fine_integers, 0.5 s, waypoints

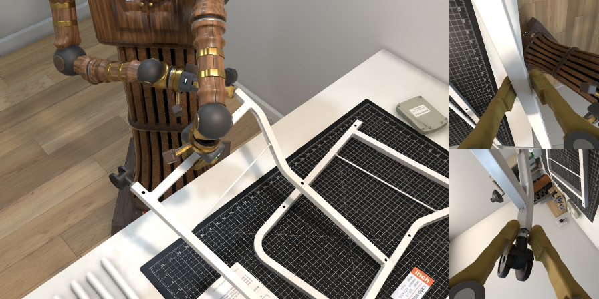R 353 229 996, 23 97 -5, -72 13 -68, 15. L 563 157 978, -30 -24 -92, -54 -76 37, 18. Camera 1299 252 1878, -65 -2 -76, -5 100 1
35327,22875,99580,-14182,8195,4529,1453,56279,15677,97788,26507,-8745,-3029,1819

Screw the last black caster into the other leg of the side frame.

35032,22947,99302,-11771,10339,5831,2966,56068,15679,97834,26427,-8805,-3102,38
